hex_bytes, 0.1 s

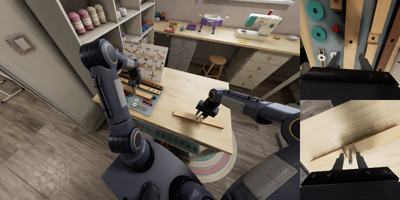R 342 610 315, 0 100 0, -81 0 59, 36. L -110 601 555, 0 100 -1, 43 0 90, 56. Base. Head 37 54. Camera 673, 0 81 59, 100 0 0

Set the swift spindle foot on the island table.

80180282B807809800FF38008008008008008007E1800800800800800
